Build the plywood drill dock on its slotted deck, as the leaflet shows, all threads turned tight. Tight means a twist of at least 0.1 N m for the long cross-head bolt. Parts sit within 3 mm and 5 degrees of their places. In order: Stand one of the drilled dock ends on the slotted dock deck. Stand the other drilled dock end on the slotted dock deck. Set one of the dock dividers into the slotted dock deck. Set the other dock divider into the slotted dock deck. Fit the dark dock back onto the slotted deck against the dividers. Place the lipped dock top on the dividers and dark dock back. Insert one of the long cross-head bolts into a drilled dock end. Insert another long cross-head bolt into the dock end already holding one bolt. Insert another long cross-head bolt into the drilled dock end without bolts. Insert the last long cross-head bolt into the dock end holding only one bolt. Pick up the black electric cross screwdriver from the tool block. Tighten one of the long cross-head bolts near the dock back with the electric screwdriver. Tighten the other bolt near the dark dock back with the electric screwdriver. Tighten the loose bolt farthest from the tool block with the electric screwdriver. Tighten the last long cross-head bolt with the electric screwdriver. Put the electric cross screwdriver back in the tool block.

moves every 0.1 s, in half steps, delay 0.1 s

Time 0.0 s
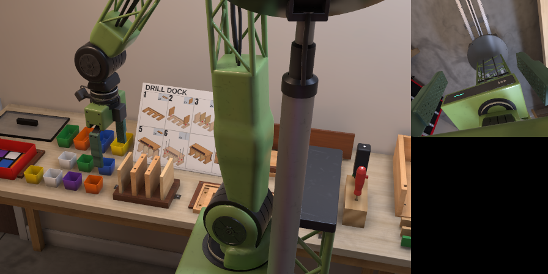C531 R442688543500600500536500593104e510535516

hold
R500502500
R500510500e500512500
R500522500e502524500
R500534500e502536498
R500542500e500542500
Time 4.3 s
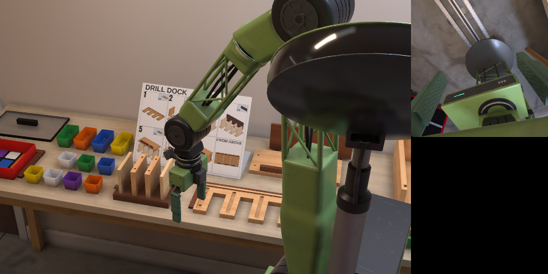C531 R494738553500600500557500582104e554585511

B433481447
B435479448
B439478450
B443477452
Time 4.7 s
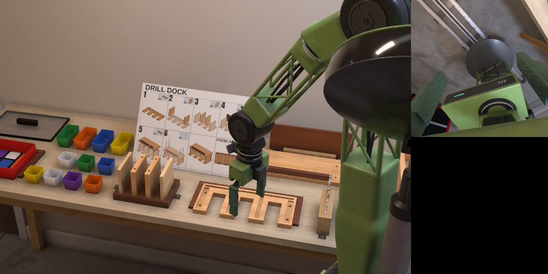C531 R538738558500600500571500571104e593585505

B449477456
B455477461
B462479466
B469483472
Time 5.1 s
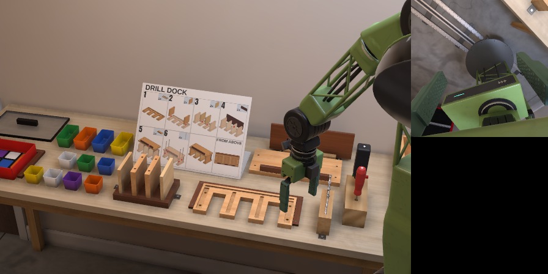C531 R570738561500600500579500561104e617585502

B477486478
B485490485
B492495492
hold
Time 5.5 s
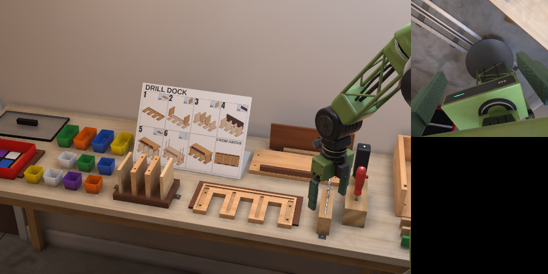C531 R586738561500600500583500556104e626585500

hold
hold
hold
hold
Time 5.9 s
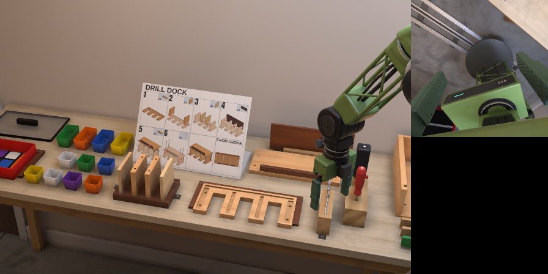C531 R585738561500600500583500556104e626585500

hold
R493502505500502500500
R481504512500504500495
R464508525500506500500
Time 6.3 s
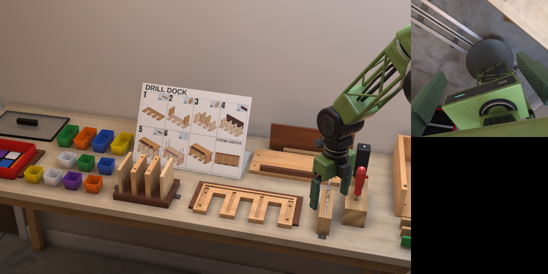C531 R584738563500600500584500555102e625586502

R450510537500510500492
R433514550500512500500
R421518557500514500495
R414518562500516500500
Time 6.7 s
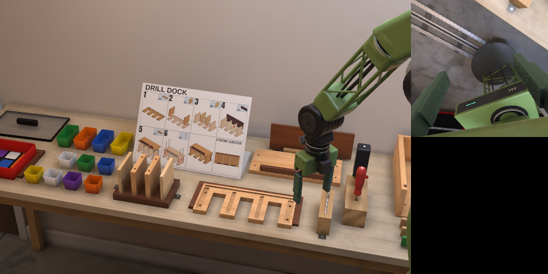C531 R570741572501600499588500547088e614588515

R412518562500518502495
R414518562502518502500
R414518562502516500494
R412518562500516500500
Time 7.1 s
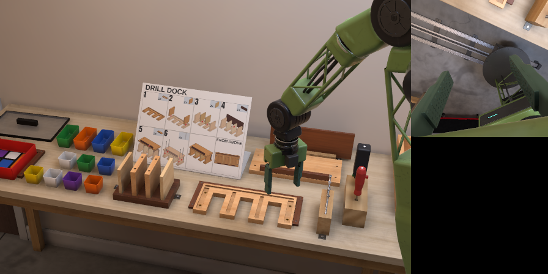C531 R551745586501600500593499536077e599593530

R414518562500516502495
R413518564502516502500
R414518562502516500495
R412520562502518500500
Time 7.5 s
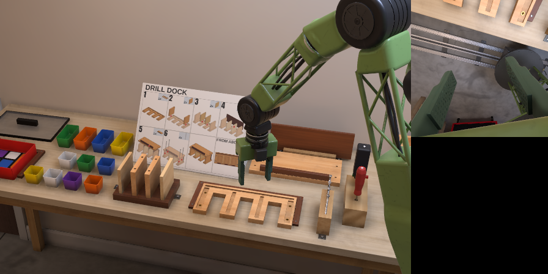C531 R532749599501600499597499524067e584600543

R412520562502518502495
R414518562500516502500
R415518564500516500494
R414518562502516500500
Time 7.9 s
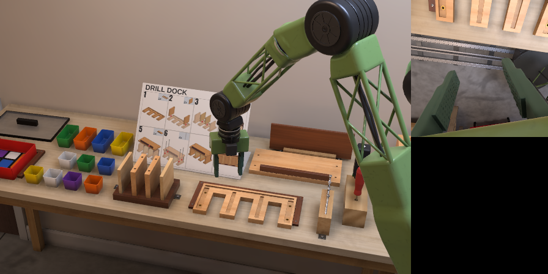C531 R514753613501600499599499511056e571609554

R412518562502516502495
R414518562500516502500
R413520564500516500495
R414518562502518500500
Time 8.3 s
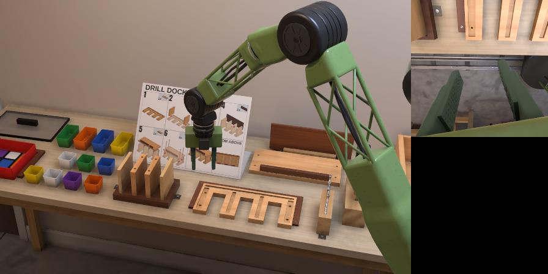C531 R495757626501600499600499499045e558620564

R414518562502518500495
R414518562502516502500
R412518562502516502494
R414518560502516500500
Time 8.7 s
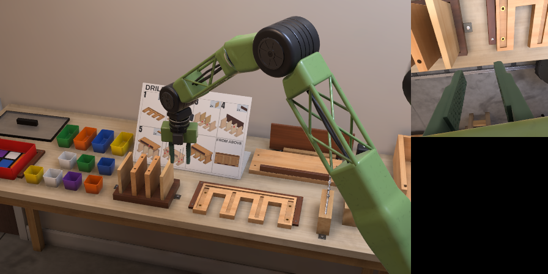C531 R476761639500600500599500486034e545633574

R417518558500516500497
R426516552500514502500
R442514543502512502500
R461508529502508500500
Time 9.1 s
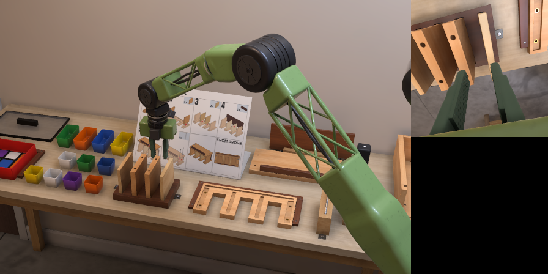C531 R460764650500600499597500476031e535646581

R476504518
R488502508
hold
hold
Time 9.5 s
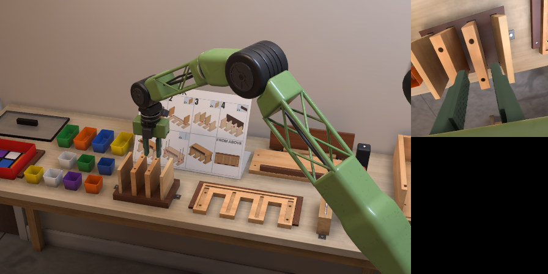C531 R457765653500600500597500474031e533650583

hold
R500510502
R498522502
R496540501
R496554499500500502500
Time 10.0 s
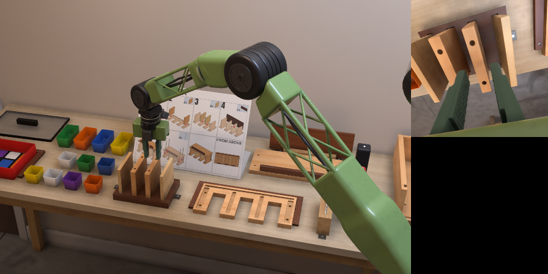C531 R456768653500600500597500474031e532651583

R498562500
R500558500
R500544500
R500530500
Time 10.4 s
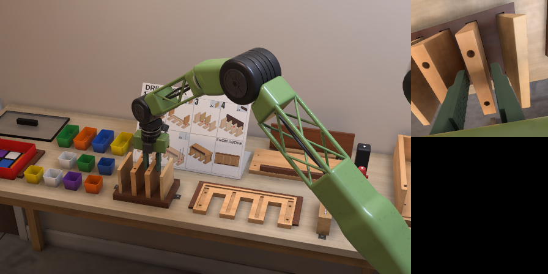C531 R456781653499600500597500474031e529657587

R500512500
hold
R500500500500500500469
hold
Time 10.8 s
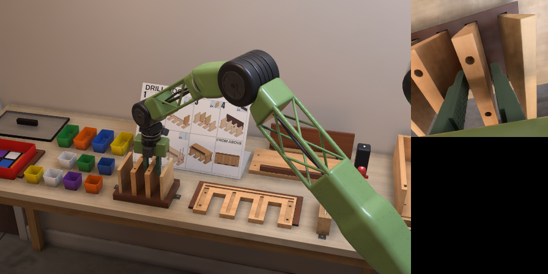C531 R456783653499600500597501474028e528658587

hold
hold
hold
hold
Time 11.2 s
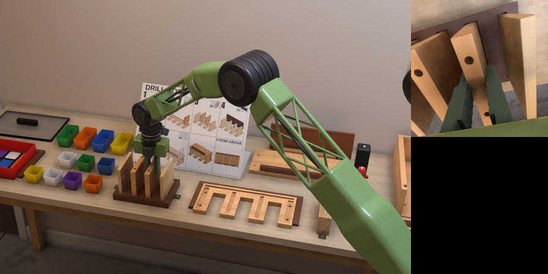C531 R456783653499600500597501474017e528658587

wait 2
R500490500
R500478500
R500456500
R500436500
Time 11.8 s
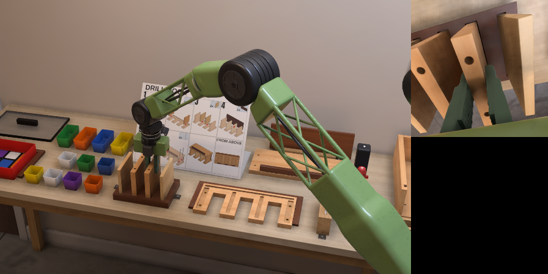C531 R456780653499600500597500474017e529655586

R500414500
R502402498
R515404497
R528418493500500498500
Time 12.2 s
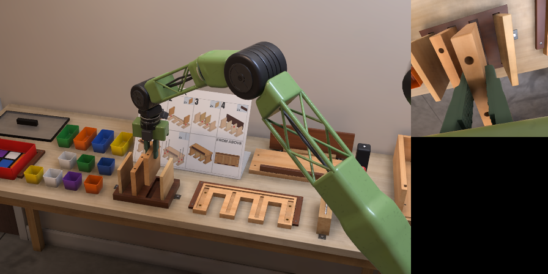C531 R456761652499600500597501474017e535647581

R549442488498500498500
R570466480498500498500
R591488476498500498500
R599504473497500495500
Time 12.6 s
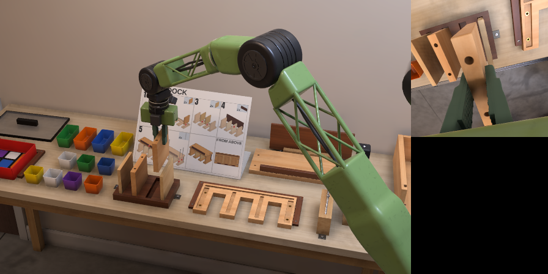C531 R469751650500600500597500474017e545635577

R604512472497500495500
R604514472497500495500
R604512470497500495500
R604512472
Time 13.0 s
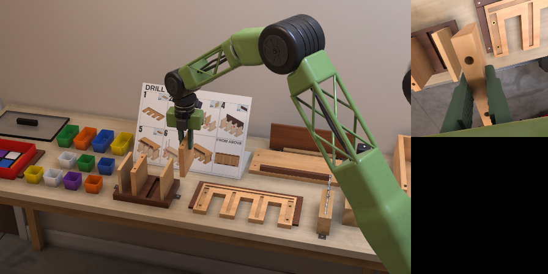C531 R491753643503600498597496474017e556626574

R604514472497500495500
R606512473
R603514474497500495500
R604512472497500495500
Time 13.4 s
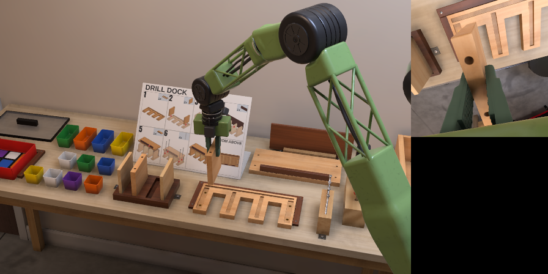C531 R514757638505600496596494474017e568618571

R602512472497500495500
R604512472499500496500
R604512472499500496500
R604512472497500495500
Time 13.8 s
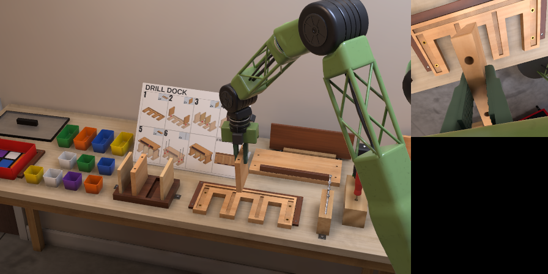C531 R536759632508600495596491474017e578613569

R604514472497500495500
R602514472497500495500
R593522474
R577532481498500498500
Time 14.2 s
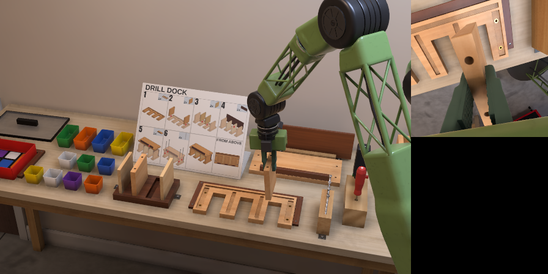C531 R558763626511599493596488475017e588609568

R552544486498500498500
R530552492
R513544497
R504528499
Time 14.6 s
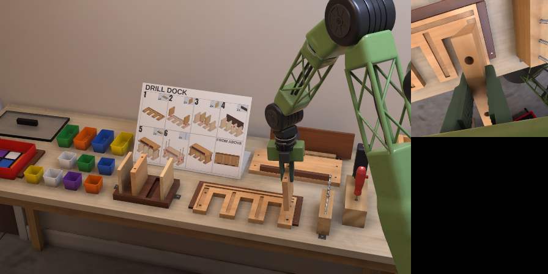C531 R568771623512599492596487475017e589611573

R500512500
hold
hold
hold
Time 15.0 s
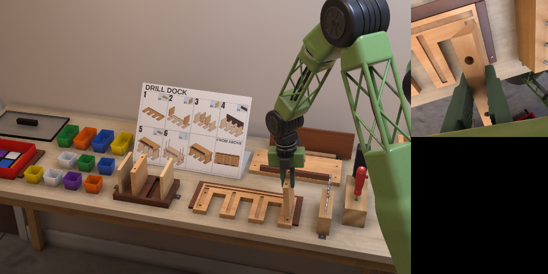C531 R568775623512599492596487475017e588613576

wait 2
R500504500
R500512502500500498500
R500518502
R500520502
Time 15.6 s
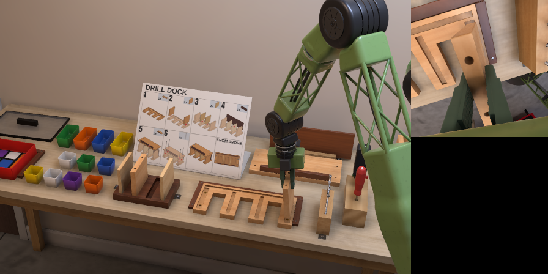C531 R568778623513599492596486475017e587615577

R502514500
R500510500
R500506500
R500504502
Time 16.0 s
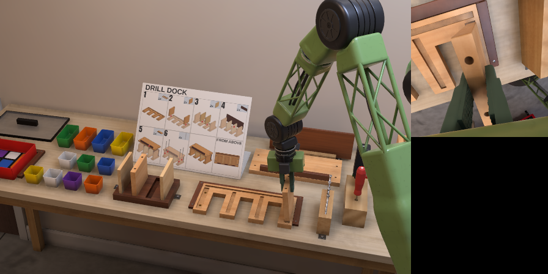C531 R568780623513599492596486475017e586616579

R499502504
R497500505
R501500504501500506500
R506500501503500513500
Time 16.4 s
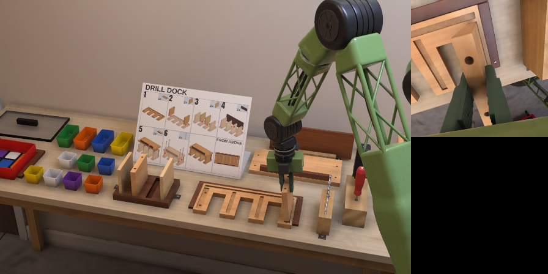C531 R568781624511599492596487475017e586616580

R508502500505500515500
R507502497507500514500
R507504497508500510500
R505504497509500506500
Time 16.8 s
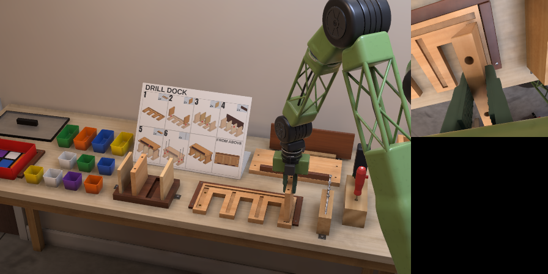C531 R570781624502600496597497475017e590615579

R500506498
R498506498504500501500
R498504500
hold
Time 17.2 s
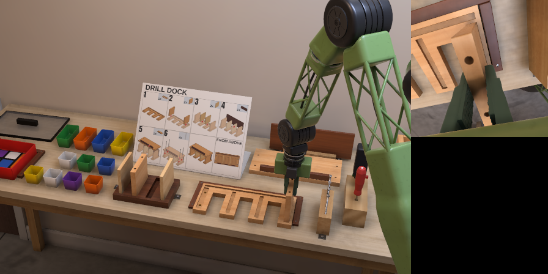C531 R570782623500600500597500475017e591614579

hold
hold
R500500500
hold
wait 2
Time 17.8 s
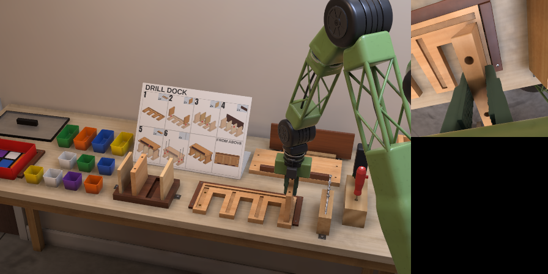C531 R570782623500600500597500475017e591614579

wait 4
R500500500500500500515
hold
hold
hold
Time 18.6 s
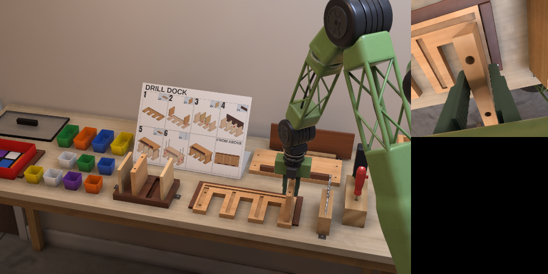C531 R570782623500600500597500475032e591614579

R500498500
R500490500
R500476500
R500454500
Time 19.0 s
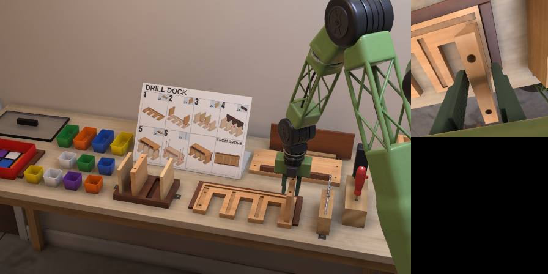C531 R570780623500600500597500475032e592613577

R496436501
R487426503
R472430509
R446450513
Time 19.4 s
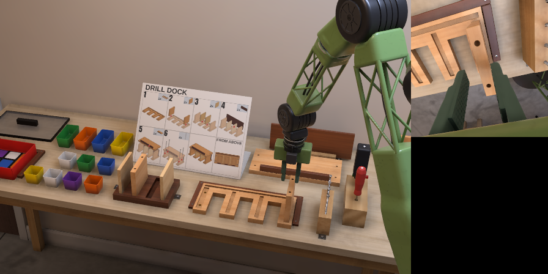C531 R567765624500600500597500475032e595606566

R423474519
R405494525
R398500528
R394502527
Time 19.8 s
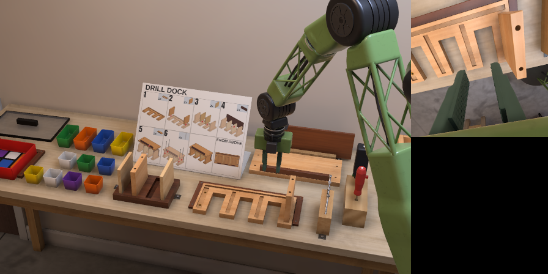C531 R551762628500600500597500475032e589608566

R392504529
R392504529
R392506529
R394504527
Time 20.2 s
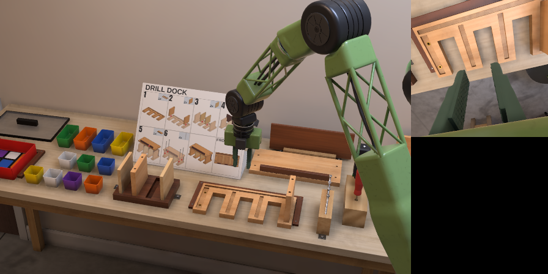C531 R528763634501600500597499475032e576614570

R394504529
R392504527
R392504527
R394504529
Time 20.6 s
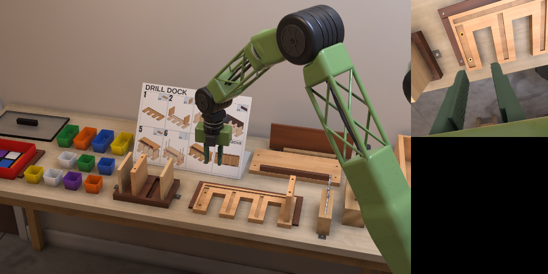C531 R502763641501600500597499475032e559625575

R394504529
R392504529
R392504527500500500497
R394504527
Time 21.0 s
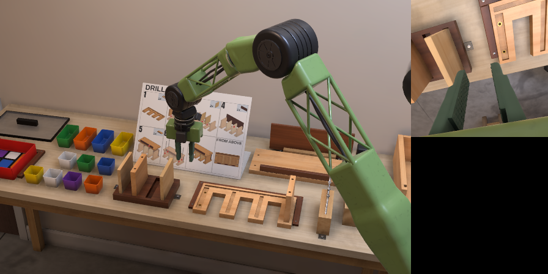C531 R481764646501600500597499475032e549633578

R394506527
R394504527502500502500
R398504528
R411504525
